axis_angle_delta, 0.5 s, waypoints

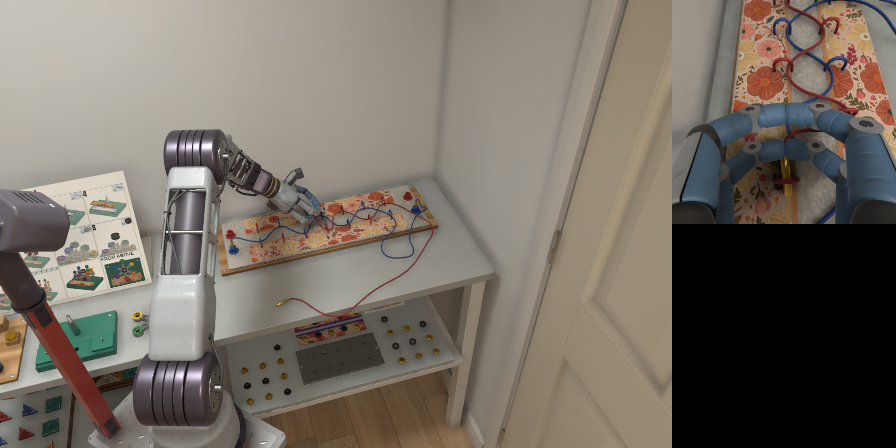R 985 181 44, 50 -50 -70, -70 -72 1, 0, tips 18 -3 131, 18 6 131, -18 6 132, -18 -6 132. Camera -12 -548 1082, 62 41 -66, 51 -86 -5

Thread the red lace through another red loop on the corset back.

position: -0.8 0.9 -0.6; rotation: 0.64 0.56 -0.53 0.7; gripper: 1.4; thumb: 0.0 -1.3 0.0; index: 0.0 1.0 0.0; middle: 0.0 1.2 -0.1; ring: 0.0 -1.0 -0.1
